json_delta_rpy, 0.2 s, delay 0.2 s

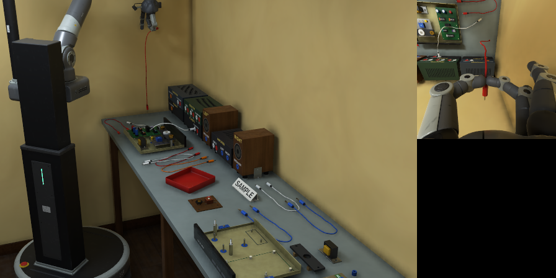R 720 -143 1342, 11 3 -99, 71 69 10, 0, tips 0 -13 158, 30 94 176, 0 8 160, -30 99 175. Base. Camera -2004 -1590 1860, 87 35 -36, 37 -93 0

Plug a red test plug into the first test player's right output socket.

{"arm": {"position": {"x": -19.7, "y": -23.5, "z": -51.0}, "rotation": {"roll": 1.0, "pitch": -0.2, "yaw": 0.5}}}
